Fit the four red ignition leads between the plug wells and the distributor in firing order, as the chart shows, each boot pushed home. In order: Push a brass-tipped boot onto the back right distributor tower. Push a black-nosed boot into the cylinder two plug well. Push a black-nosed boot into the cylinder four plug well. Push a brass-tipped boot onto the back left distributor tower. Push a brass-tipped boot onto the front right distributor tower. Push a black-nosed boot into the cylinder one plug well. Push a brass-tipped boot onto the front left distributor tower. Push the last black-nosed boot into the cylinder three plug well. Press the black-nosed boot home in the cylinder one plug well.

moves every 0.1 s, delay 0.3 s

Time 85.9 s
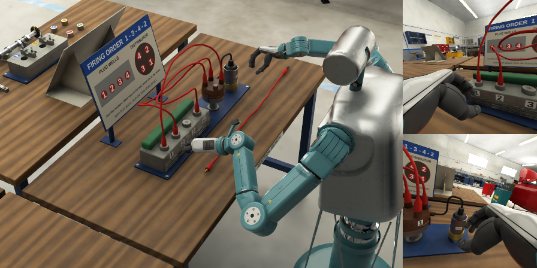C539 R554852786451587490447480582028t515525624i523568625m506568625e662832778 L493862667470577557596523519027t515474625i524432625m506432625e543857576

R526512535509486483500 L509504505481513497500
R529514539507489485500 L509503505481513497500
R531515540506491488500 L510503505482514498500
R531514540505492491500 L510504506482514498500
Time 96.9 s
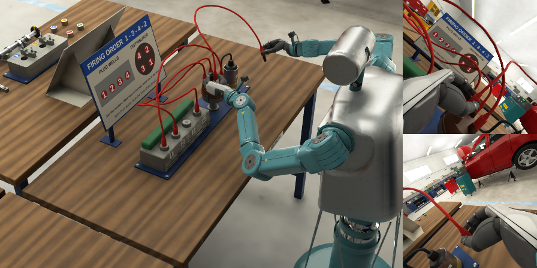C539 R563843804408539503510515598012t515534624i523562625m506561625e677823777 L512841754499508600600500501011t516466624i524439626m507439625e548855637

L500509500t505474489i497515494m499513494
L500506500
hold
hold
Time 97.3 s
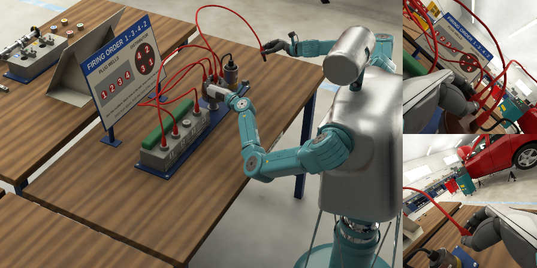C539 R563843804408539503510515598012t515534624i523561625m506561625e677823777 L512844754499505600600501501011t516466624i524439626m507439625e549857637

hold
L501506500500500501500t503473488i496517493m499514493
L501510500500500502500t503471487i496518493m499515493e500501499
L501513500
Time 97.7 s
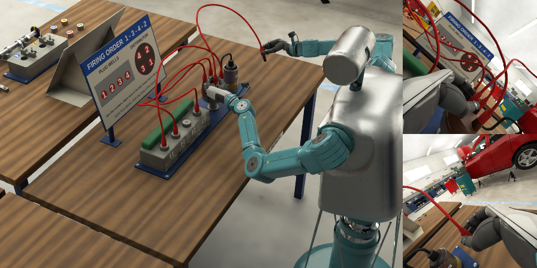C539 R563843804408539503510515598012t515534624i523561625m506561625e677823777 L512845753499505600600501501011t517465624i525439626m507439625e550857637

L501514501t503471487
L501517501
L501519500e501502498
L500515500t501470486i498518493e498501498
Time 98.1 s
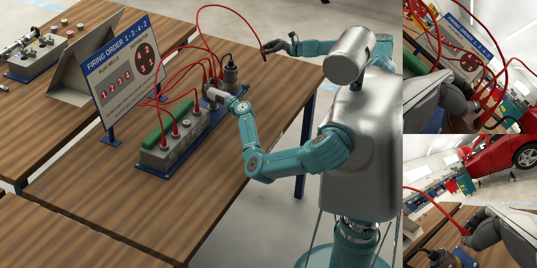C539 R563843804408539503510515598012t515534624i523561625m506561625e677823777 L512847753499504600600504501011t518465624i523438626m507439625e550858637

hold
hold
hold
hold
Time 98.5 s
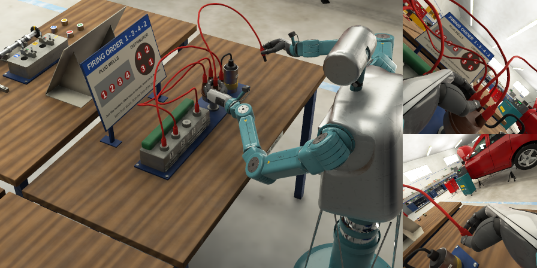C539 R564843804408539503510514598012t515534624i523561625m506561625e677823777 L512849753499503600600504501011t519464624i524438626m507439625e550858637

L500509501
L500505501
L500501500
L500499500
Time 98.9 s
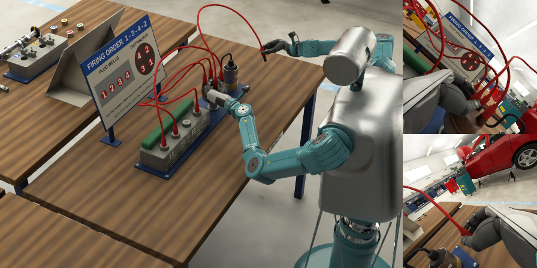C539 R564843804408539503510514598012t515534624i523561625m506561625e677823777 L512849753499503600600504501011t520464624i526438626m507439625e550858636

L500499501
hold
hold
hold
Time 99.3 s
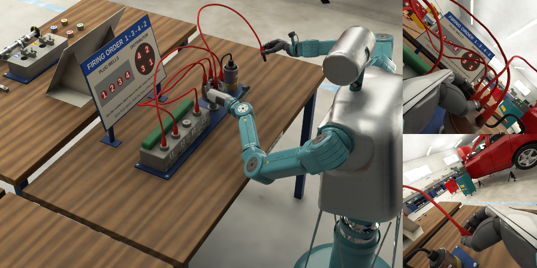C539 R563843804408539503510515598012t515534624i523561625m506561625e677823777 L512849753499505600600503501011t519465624i526438626m507439625e550858636

Lt501484494i498509497m499508496
L500501500t501500500i500501500m500501500
Lt500501500i500499500m500499500
Lt500501500i500498500m500498500
L500501501t500501500i500498500m500498500
R499500499 L500501500t500502500i500497500m500498500
R496498495e497500501 L500500493t498508500i499495500m500494500
R493496489500499500500 L501498485t497507500i499497500m500495500
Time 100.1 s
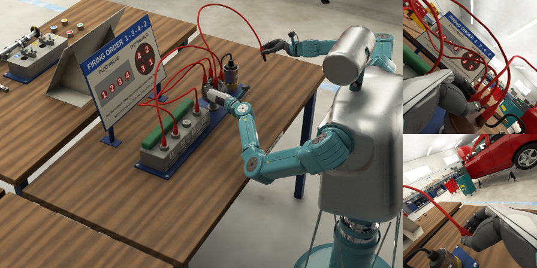C539 R563843804408539503510515598012t515534624i523561625m506561625e677823777 L512849753499505600600503501016t519467624i526436626m507436626e549858636

R488492481499497500500t501523490 L507495477499500497500m500498500
R483491474498496500500 L514492472497499495500t498501500e488504473
R478488467498496500500 L518490466494498492500t499500500i499500499e487502472
R475486462498496500500 L517489459492496490500e489501473
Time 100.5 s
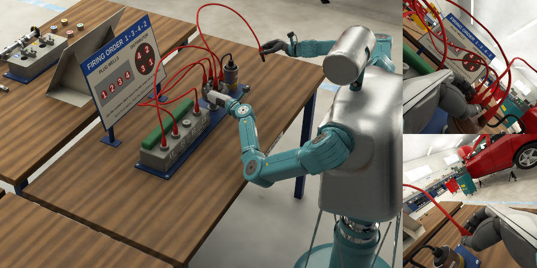C539 R561842801408539502509515599012t515534624i523561625m506561625e675823778 L513848749499505600600502501027t517474624i525432626m507431626e549859633

R473484459498495500500 L507491453492493491500m499500500e490501472
R473484459498494500500 L493494450493491494500e491500470
R472485458498494501500 L484496449494490496500e491499469
R472485458498495501500 L482496449494489497500e492497469
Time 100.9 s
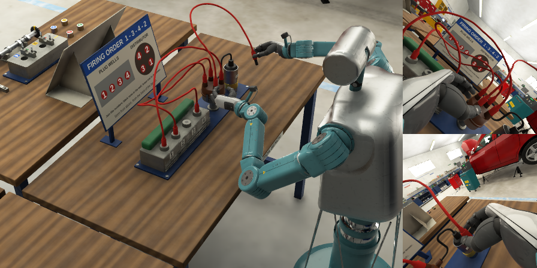C539 R552836786408539495503518598012t515534624i523561625m506561625e666829778 L520844733495514599599490506027t515474624i524432625m507432626e544860621

R473486458498495500500 L481496449494489497500e493496470
R473488458498495500500 L480495450494489497500e493494470
R472493457498496501500 L480496450494489497500e494493470
R472497456499496501500e456504484 L480496449494489497500e495492469
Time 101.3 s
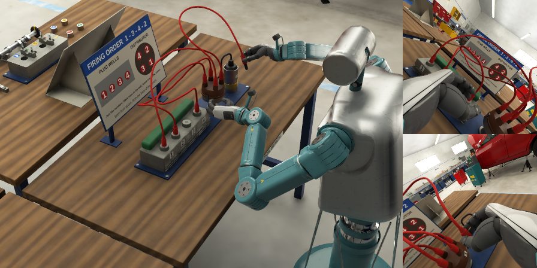C539 R540829767409538487495521598012t515534624i523561625m506561625e648835777 L513843711481524595596486523027t515474624i524432625m506432626e541860608

R473503455500497501500e459505481 L480496449494489497500e496491469
R473508456500498502500e461508477 L481496450494489497500e496489469
R474513456500499502500e465511474 L481496450494489497500e497487469
R475518457501500502500e468511472 L481496450494489497500e499486468
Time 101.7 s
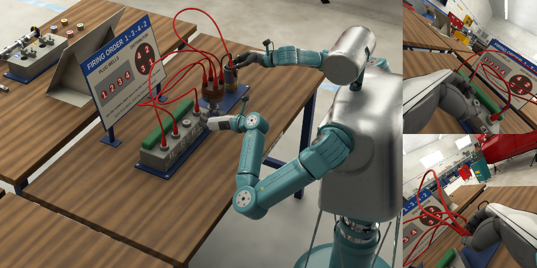C539 R530827750409538481489523597012t515534624i523561625m506561625e628837771 L506842692470532590592484537027t515474624i524432625m506432626e538857595

R476522458501501502500e471512470 L481496450494489497500e500484468
R477524459502501502500e474515467 L481496450494489497500e502483468
R477525460502501502500e478521460 L481496451494489497500e503483469
R476526461502502503500 L482496453494490498500e505482470
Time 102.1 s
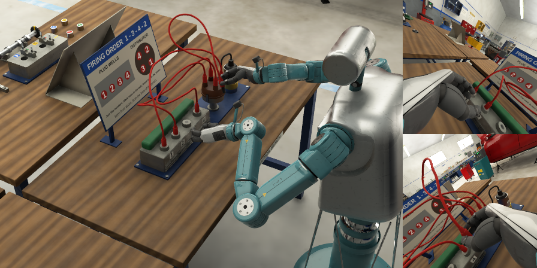C539 R518832731409536480487522597012t515534624i523561625m506561625e613841760 L497840670458541581584484552027t515474624i524432625m506432626e537852581

R474525465503503504500 L484497459495491498500e505483474
R471522473505505506500 L487498467496492498500e504485480
R467518487506507509500 L490499476497494498500
R466513498508509511500e482494470 L493499484498496499500
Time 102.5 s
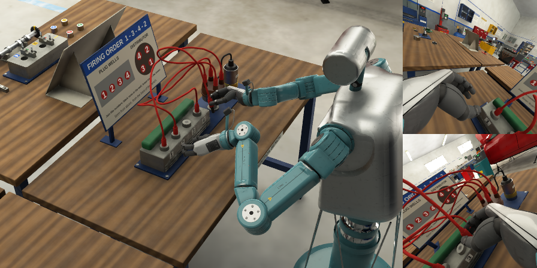C539 R508843714407533483489519597012t515534624i523561625m506561625e603848744 L489839648448549569574486566027t515474624i524432625m506432626e539844567

R469508507508510512500e482487476 L497499492
R473503513507509512500t503524491e488495472
R480501512505507509500e496507470
R488502508504505505500e500510474
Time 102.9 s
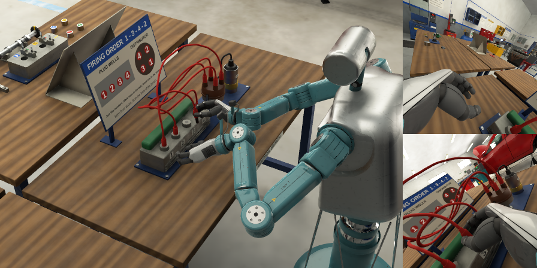C539 R492850707402520497499507600012t514534624i523561625m506561625e595848729 L484838636443554562567487573027t515474624i524432625m506432626e540839560

R495503505e501507485
R499502503
hold
hold
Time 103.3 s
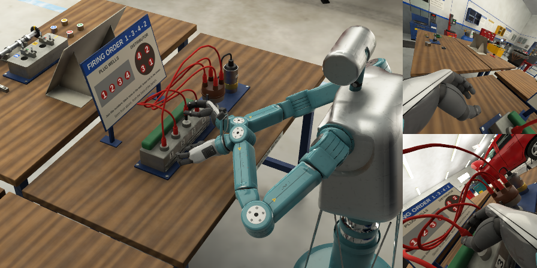C539 R485851711401509507507500600012t514534624i523561624m506561625e592849718 L484838636443554562567488573027t515474624i524432625m506432626e541839560

hold
hold
hold
hold
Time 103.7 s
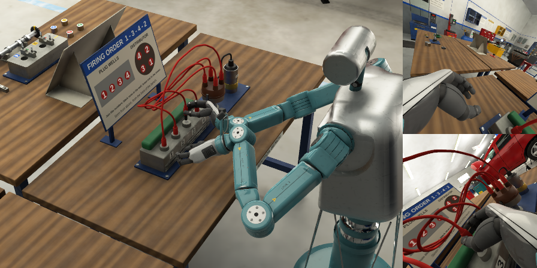C539 R485851712401509507507500600012t514534624i523561624m506561625e592850716 L484838636443554562567488573027t515474624i524432625m506432626e541839560

hold
hold
hold
R500501501499497500500
